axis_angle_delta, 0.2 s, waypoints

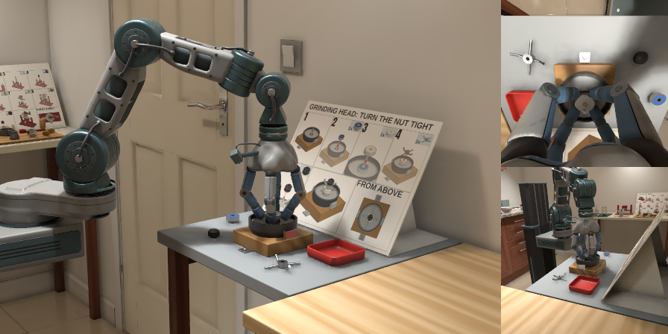R 464 -387 72, 0 0 -100, 65 76 0, 31, tips 0 -24 158, 25 0 157, 0 26 158, -25 0 157. Base. Camera -409 -1645 523, 53 82 -22, 84 -54 0

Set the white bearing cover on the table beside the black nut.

position: 0.0 0.0 0.2; rotation: 0.32 -0.73 -0.61 0.2; gripper: 1.6; thumb: 0.0 0.8 -0.3; index: -1.0 0.0 -0.4; middle: 0.0 -1.4 -0.6; ring: 1.1 0.0 -0.5
base: 0.0 0.0 0.0
